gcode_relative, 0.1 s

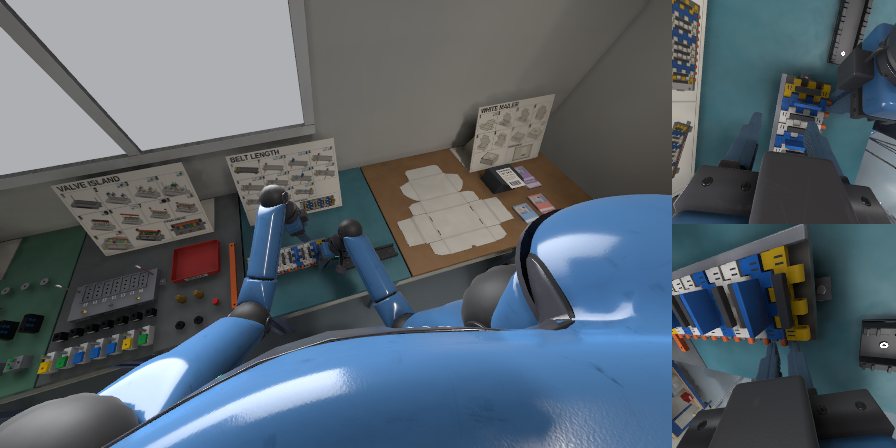R 417 -59 51, 0 42 -91, 0 -91 -42, 14. L 517 -19 143, 0 -27 -96, -100 -1 0, 54. Base. Camera 96 -17 849, 51 -14 -85, -27 -96 0

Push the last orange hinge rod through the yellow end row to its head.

T1 G91 G1 X0.0 Y0.0 Z0.0 A0.0 B0.0 C0.0 S13.9
